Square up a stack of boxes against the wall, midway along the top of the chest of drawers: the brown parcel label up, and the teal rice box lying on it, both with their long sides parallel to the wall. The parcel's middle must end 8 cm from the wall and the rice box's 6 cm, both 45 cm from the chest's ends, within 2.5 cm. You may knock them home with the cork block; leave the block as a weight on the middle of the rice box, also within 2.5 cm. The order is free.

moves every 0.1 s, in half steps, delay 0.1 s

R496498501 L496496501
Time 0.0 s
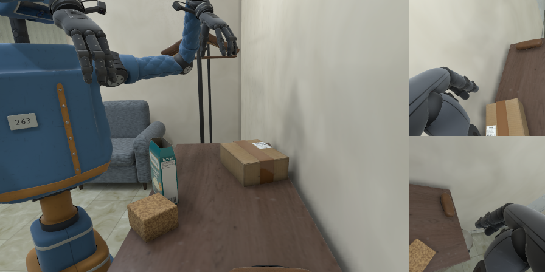C517 R443505388500600500565500424096t517487622i529606624m506607625r482607621e368471355 L509494476500600500435500576096t517513622i529394623m506393625r482393621e475502544

Lt500501499i500498499
Lt500508497i501491496m500495498r500498499
Lt500515492i502484491m500490494r499492495
Lt500519489i502479486m500482488r498485490
Lt500516488i502483487m500482486r498483488
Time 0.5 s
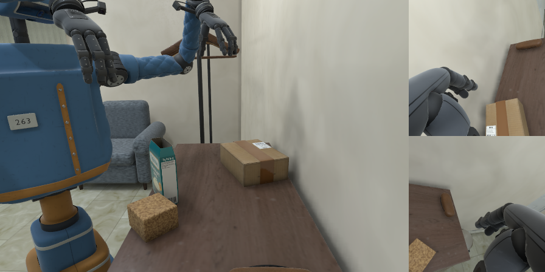C517 R443505388500600500565500424096t517487622i529606624m506607625r482607621e368471355 L509493476500600500435500576096t517524617i530384619m506386621r481388618e476502544

hold
Lt500505495i501496494m500493494r499492494
Lr499495495
L496498501
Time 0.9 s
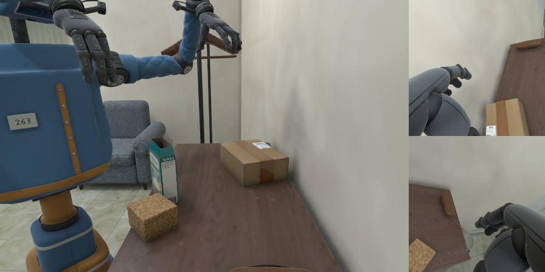C517 R443505388500600500565500424096t517487622i529606624m506607625r482607621e368471355 L509493476500600500435500576096t517536607i532371608m506370608r480373607e476502544

L496512503501508496500i500499500r500498498
L499532504501518492500
L499554508502532488500
L502576512504544483500
